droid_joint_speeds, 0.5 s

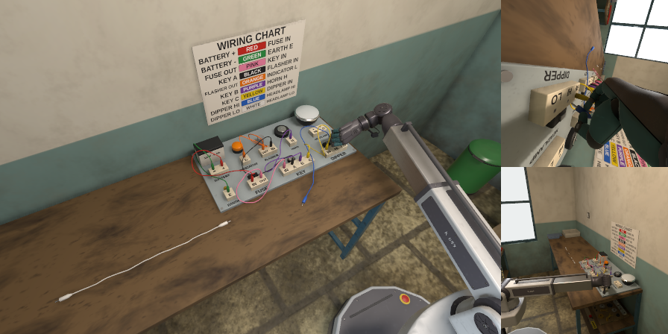R joints 14 95 238 63 -93 -154, 811 6 69, 68 46 -56, -57 82 -1, 0, tips 19 37 104, 19 57 103, 7 33 77, -9 29 70, -18 31 63. Torso joints 438. Base. Camera 187 615 841, 61 -23 -76, -38 -92 -3

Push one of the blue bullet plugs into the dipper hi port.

[0.03, 0.20, -0.136, -0.32, 0.32, 0.70, 1.00, 0.000, 0.000, 0.000, 0.000, 0.000, 0.000, 0.000, 0.000, 0.000, 0.000, 0.000, 0.000, 0.000, 0.000, 0.000, 0.000, 0.000, 0.000, 0.000]
